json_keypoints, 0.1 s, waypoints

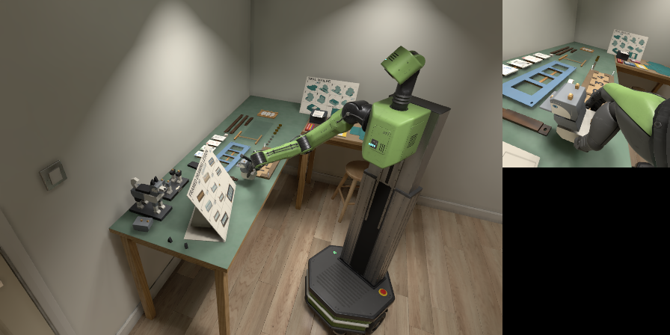R 361 -558 76, 15 -33 -93, -86 -50 4, 50, tips 14 13 124, 23 78 126, 6 78 125, -10 43 56. Base. Camera 1212 553 1072, -50 -65 -57, -80 60 2
{"arm": {"points": [342.5, -518.5, 187.4, 391.4, -540.7, 74.4, 330.6, -576.2, 77.1], "thumb": [14.5, 12.8, 124.4], "index": [23.4, 78.3, 125.6], "middle": [5.8, 78.3, 125.0], "ring": [-10.0, 42.6, 56.0]}, "base": [0.0, 0.0, 0.000]}

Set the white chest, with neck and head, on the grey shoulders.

{"arm": {"points": [342.4, -518.9, 191.1, 385.5, -544.5, 78.5, 336.9, -572.9, 80.5], "thumb": [16.0, 37.1, 120.3], "index": [22.5, 66.2, 123.1], "middle": [5.5, 66.3, 122.0], "ring": [-10.0, 42.7, 55.9]}, "base": [0.2, 0.0, 0.000]}
